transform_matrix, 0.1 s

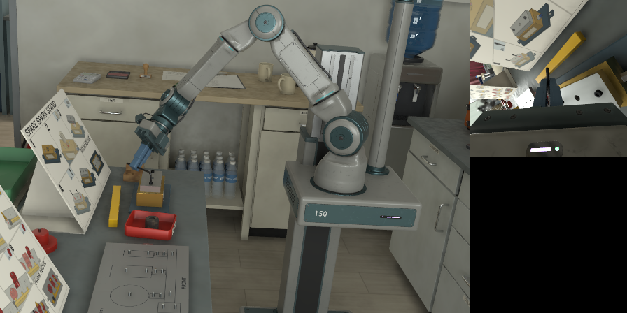R 69 -589 107, 57 -44 -69, -55 43 -72, 4. Base. Camera 1677 -465 734, -94 9 -34, 6 99 9
matrix: -0.612 -0.549 0.570 0.069 -0.791 0.426 -0.439 -0.589 -0.002 -0.719 -0.695 0.107; gripper: 0.004
base: 0.000 0.000 0.000

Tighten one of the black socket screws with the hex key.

matrix: -0.611 -0.664 0.430 0.070 -0.792 0.512 -0.333 -0.588 0.000 -0.544 -0.839 0.107; gripper: 0.000
